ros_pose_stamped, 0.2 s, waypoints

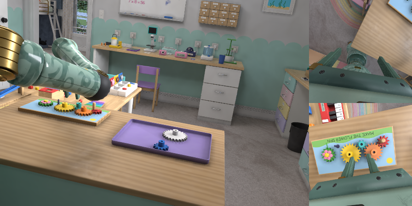R 639 -290 94, 34 -8 -94, -20 -98 1, 36. L 411 34 281, 0 0 -100, 0 -100 0, 110. Base. Camera -544 -539 456, 95 -7 -29, -4 -99 11
right_pose: {position: {x: 0.6389, y: -0.2897, z: 0.0941}, orientation: {x: 0.979, y: -0.100, z: 0.175, w: 0.024}}
right_gripper: {position: 0.0356}
left_pose: {position: {x: 0.4110, y: 0.0341, z: 0.2808}, orientation: {x: 1.000, y: 0.001, z: -0.001, w: 0.000}}
left_gripper: {position: 0.1100}
base: {forward: 0.0000, left: 0.0000, turn_left: 0.000}

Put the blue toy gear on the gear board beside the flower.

right_pose: {position: {x: 0.5543, y: -0.4169, z: 0.0916}, orientation: {x: 0.980, y: -0.101, z: 0.172, w: 0.024}}
right_gripper: {position: 0.0364}
left_pose: {position: {x: 0.4110, y: 0.0333, z: 0.2803}, orientation: {x: 1.000, y: 0.001, z: -0.001, w: 0.000}}
base: {forward: -0.0003, left: -0.0003, turn_left: 0.000}
